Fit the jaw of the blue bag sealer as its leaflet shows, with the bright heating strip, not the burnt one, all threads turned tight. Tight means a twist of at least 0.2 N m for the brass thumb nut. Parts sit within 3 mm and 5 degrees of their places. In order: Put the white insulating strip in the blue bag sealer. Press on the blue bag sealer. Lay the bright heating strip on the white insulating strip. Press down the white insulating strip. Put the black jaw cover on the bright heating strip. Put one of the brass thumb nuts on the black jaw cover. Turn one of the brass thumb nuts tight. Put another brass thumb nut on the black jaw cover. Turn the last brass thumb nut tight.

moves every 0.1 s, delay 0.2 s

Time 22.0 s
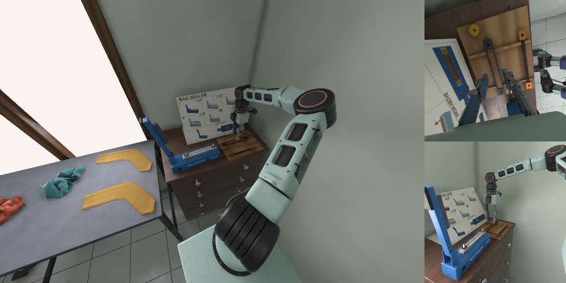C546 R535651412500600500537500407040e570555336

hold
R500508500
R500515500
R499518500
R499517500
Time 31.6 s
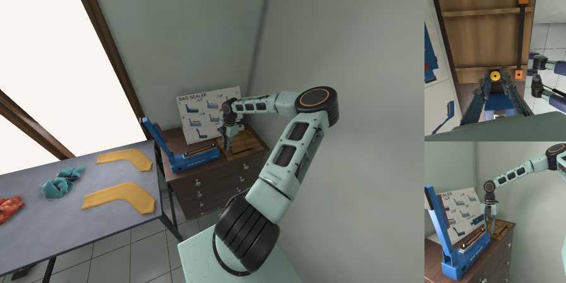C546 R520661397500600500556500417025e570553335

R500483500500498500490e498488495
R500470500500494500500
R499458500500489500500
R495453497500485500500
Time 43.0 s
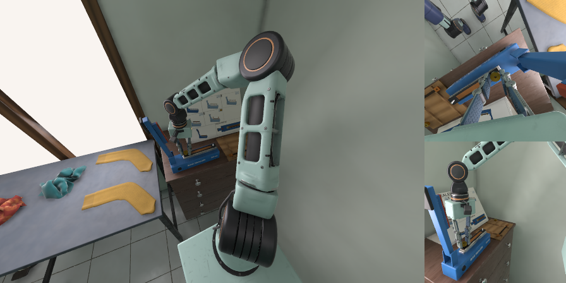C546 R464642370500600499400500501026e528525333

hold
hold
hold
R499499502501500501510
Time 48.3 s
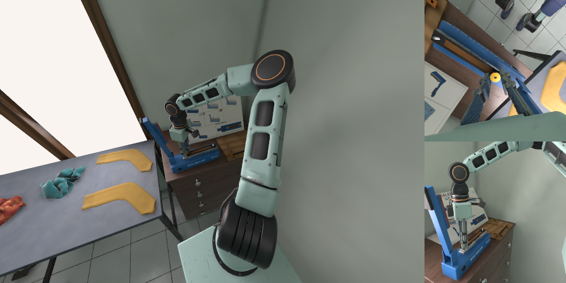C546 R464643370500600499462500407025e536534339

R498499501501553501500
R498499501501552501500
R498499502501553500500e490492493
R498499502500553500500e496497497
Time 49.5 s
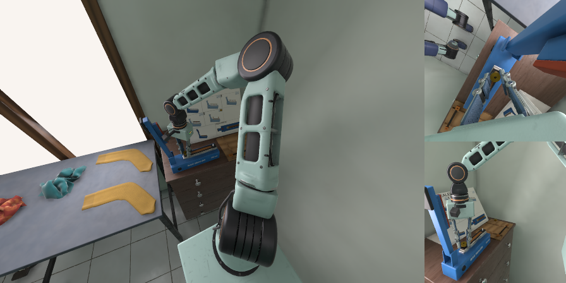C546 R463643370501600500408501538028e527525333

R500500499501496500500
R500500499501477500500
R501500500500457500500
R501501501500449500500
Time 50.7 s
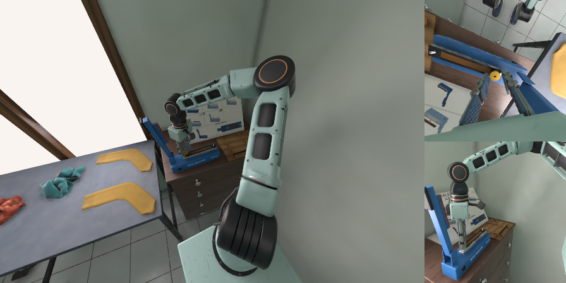C546 R463642370500600500459500409033e540539342

R500501500501448500500
R500501500500448500500
R500500500500448499500e507519508
R500500500500448499500
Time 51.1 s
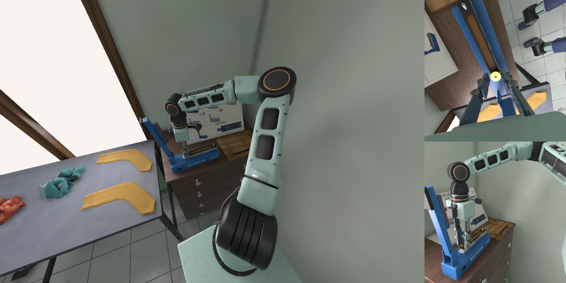C546 R463643370500600500537500407033e544546345

R500500500500448500500
R500500500500447500500
R501500500501447499500
R500500500501447499500e500503501
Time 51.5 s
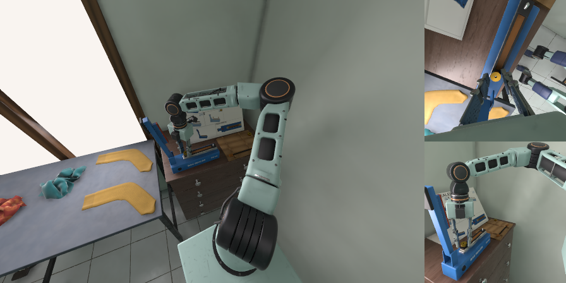C546 R463643370500600500592500462033e547554348

R500500500500451500500
R499500500500469500500
R500501500500489500500
hold
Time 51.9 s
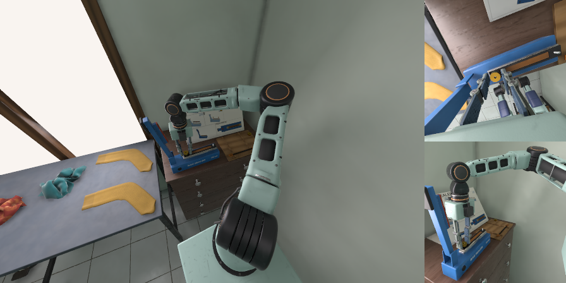C546 R463642370500600500593500538033e548557350

R500500499500501500485
hold
R500500500500500500500
hold
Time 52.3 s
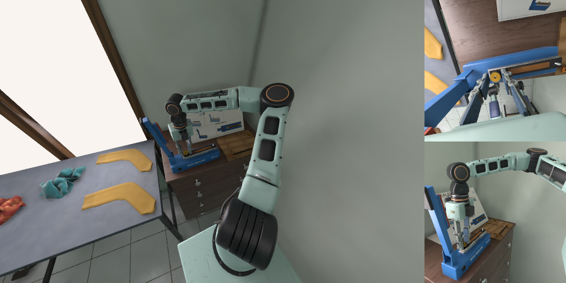C546 R463643370500600500589500546033e548558350

hold
hold
R500500500500504500500
R500500500500522500490
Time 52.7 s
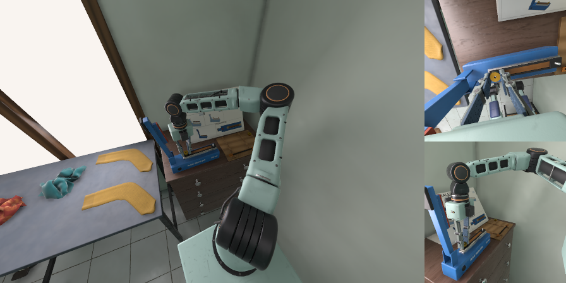C546 R463643370500600500589500546025e548558350

R500500500500542500500
R500500500500551501500
R499500500500553501500
R499500500500552501500
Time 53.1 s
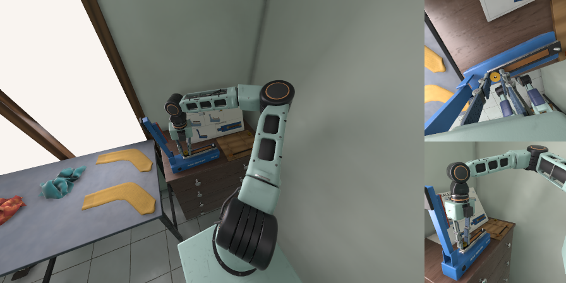C546 R463643370500600500599500515025e547554349

R499500500500553501500
R499500500500553501500
R499500501500553501500
R499500501500553501500
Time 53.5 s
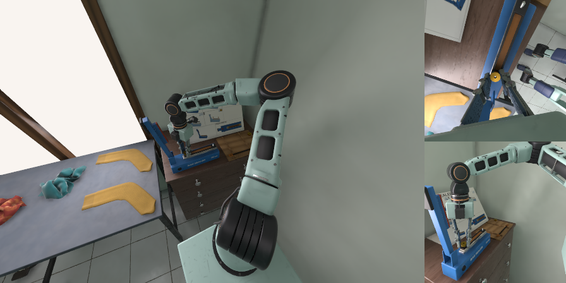C546 R463643370500600500580500440025e544547346

R499499501500552501500
R499499501500552501500
R498499501500553501500
R498499501500553500500
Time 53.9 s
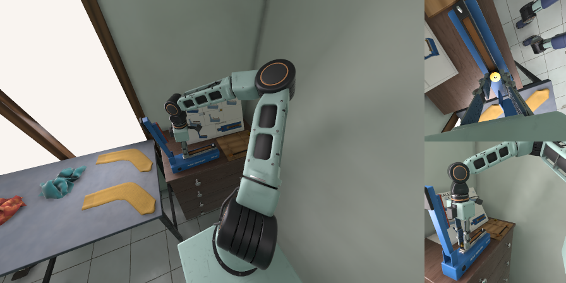C546 R464643370500600500512500401025e540539342

R498499501500552500500
R498499501500552501500
R498499501501553501500
R498499501501553501500
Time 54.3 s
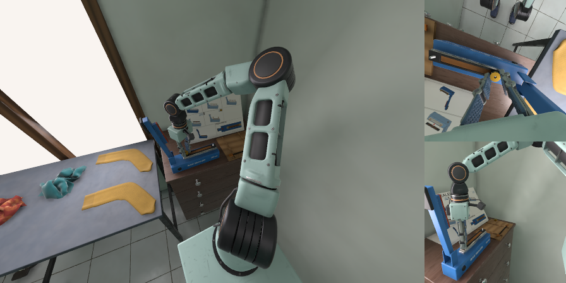C546 R464643370501600499437500422025e534532338

R498499501501552501500
R498499501500553501500e490491493
R499499501500549501500e496496497
R499499501501530500500
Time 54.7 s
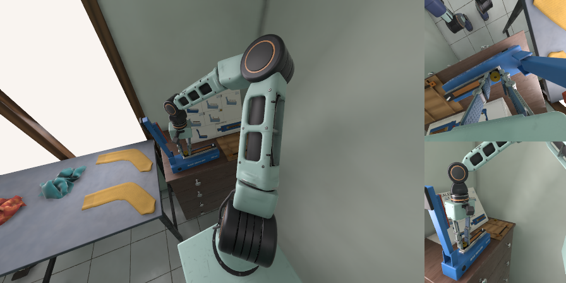C546 R463643370500600500400500491025e528526334

hold
hold
R499499501500500501500
hold
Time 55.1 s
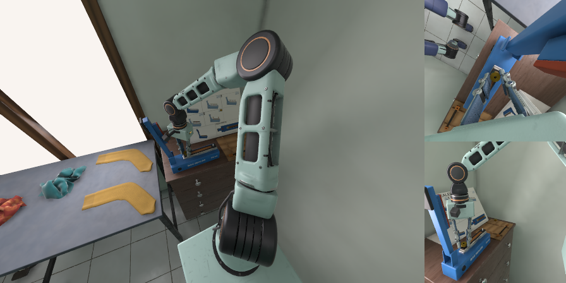C546 R464643370501600500407501538025e526524333

hold
R499499501501499500510
R499499501501499500509
hold
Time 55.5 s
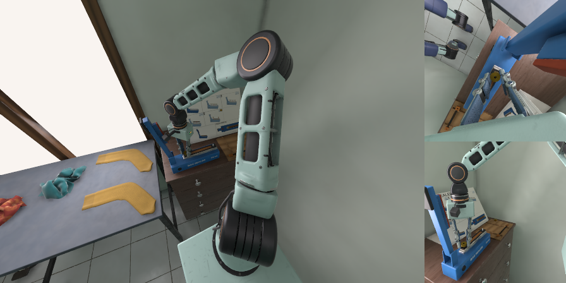C546 R464643370500600500408500538025e526524333

R500500500
R500500500500496500500
R500500500500477500500
R500500500500458500500
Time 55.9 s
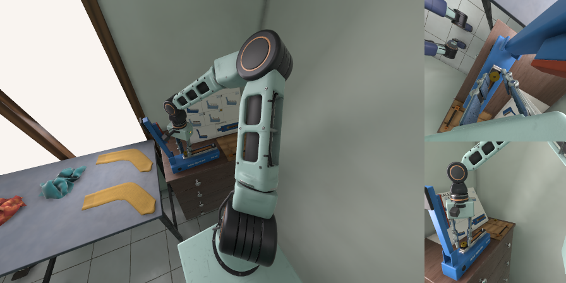C546 R463643370500600500407500538034e526524333

R501501500500450500500
R500501500500448500500
R500500500500448499500
R500500500500447499500
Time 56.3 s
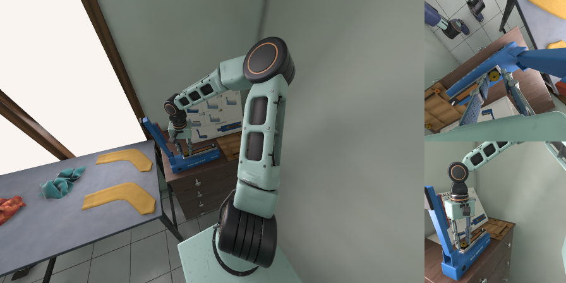C546 R463643370500600500401500485034e532528336

R500500500500447499500
R501500500500447500500
R501500500500448500500
R501501500500447500500
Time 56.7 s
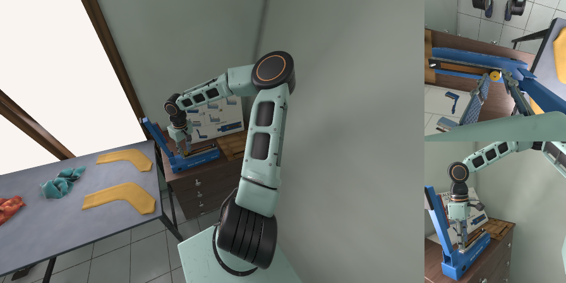C546 R463643370500600500442500418034e538536341

R500501500501448499500
R500500500501448499500
R499500500500448499500
R500500500500447500500e508520508
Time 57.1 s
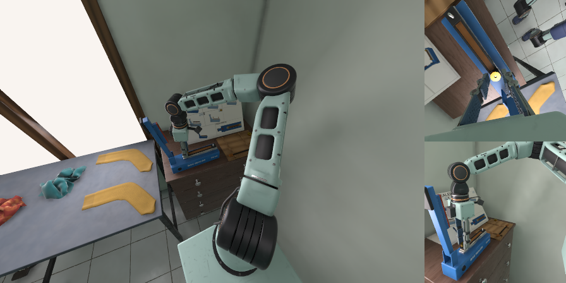C546 R463643370500600500518500402034e543544344

R500500500500447500500
R500500500500448500500
R500500500500448499500
R501501500501448499500
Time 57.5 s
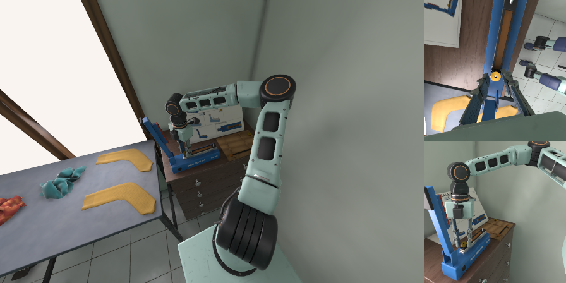C546 R463643370500600500583500444034e546552348

R500500500501447500500e502505501
R500500500500450500500
R500500500500469500500
R500500500500489500500
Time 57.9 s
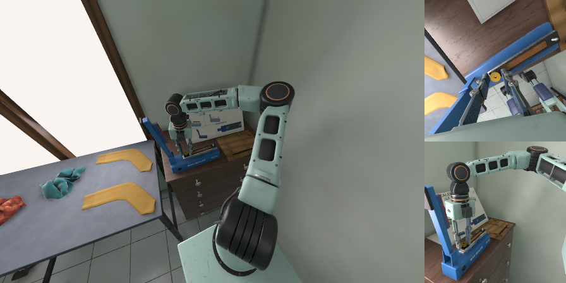C546 R463643370500600500598500520034e547556349

hold
R499500500500501500484
hold
R500500500500500500500
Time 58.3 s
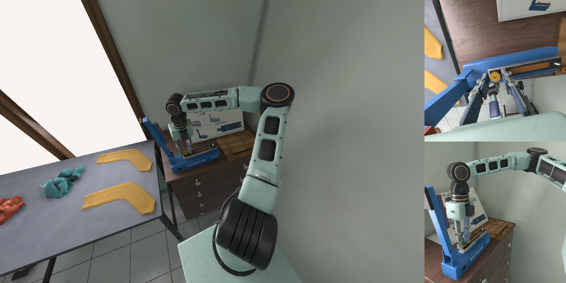C546 R463642370500600500588500547034e548557350

hold
hold
hold
R500500500500504500490
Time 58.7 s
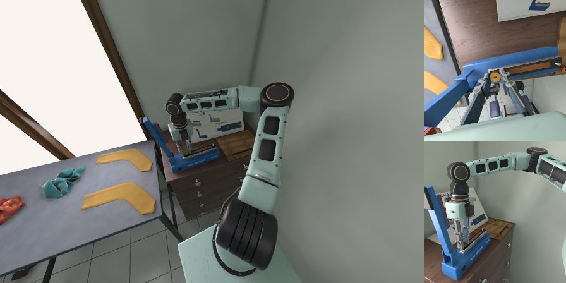C546 R463642370500600500589500546026e548557350

R500500500500522500500
R500500500500542500500
R500500500500551500500
R500500500500552501500
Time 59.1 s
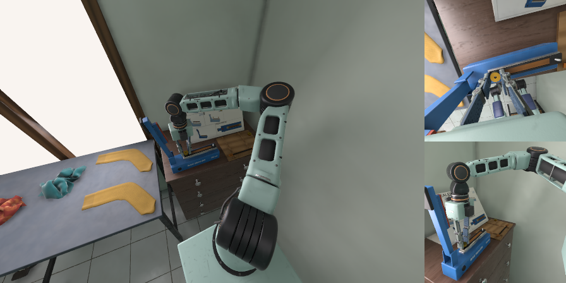C546 R463643370500600500594500533025e547556349

R499500500500552501500
R499500500500553501500
R499500500500553501500
R498500500500553501500
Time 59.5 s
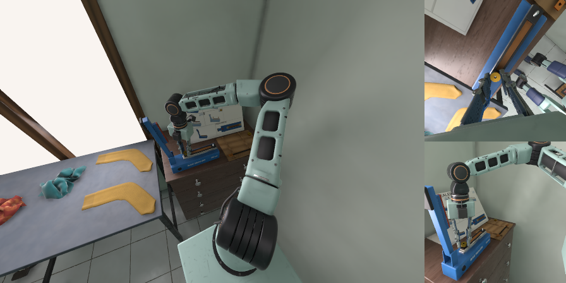C546 R463643370500600500590500457025e545548347

R498500500500553501500
R498500500500553501500
R498500500500553501500
R498500501500552501500
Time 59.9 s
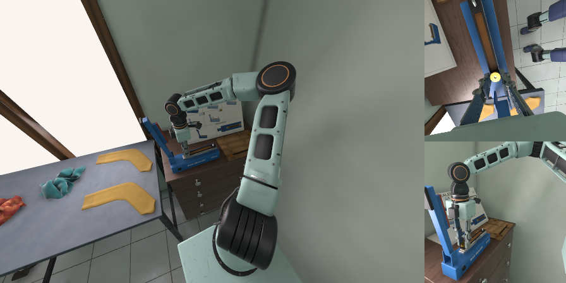C546 R464643370500600500532500405025e541540343

R498500501500552501500
R498500501500553501500
R498500501500552501500
R498500501500552501500
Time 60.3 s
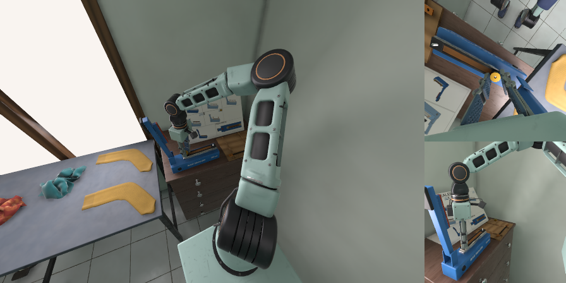C546 R464643370500600500454500411025e535533339

R498500502500553501500
R498500502500553501500
R498500502501553501500e490491493
R498500502501549500500e498498498
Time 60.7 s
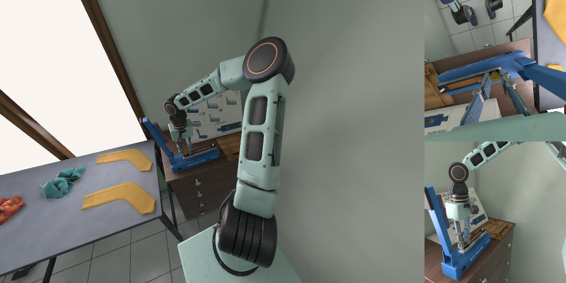C546 R464643370500600499404500471025e529527335

R499499502501530500500
R499499502500511501500
hold
hold
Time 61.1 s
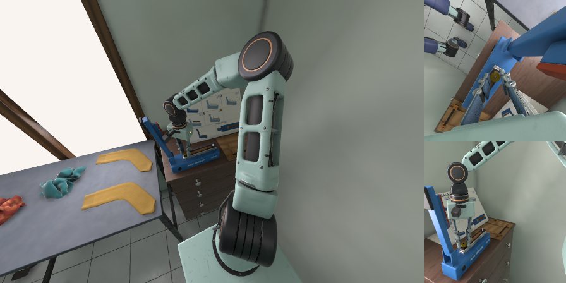C546 R463642370501600500407501536025e527525333

R499499502501499500510
R499499502501499500508
hold
hold
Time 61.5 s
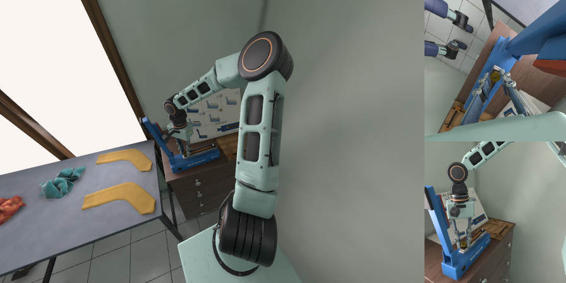C546 R463643370500600499408501538028e527525333

R501501500500496500500
R500501500500478500500
R500500499500458500500
R501500500500449500500
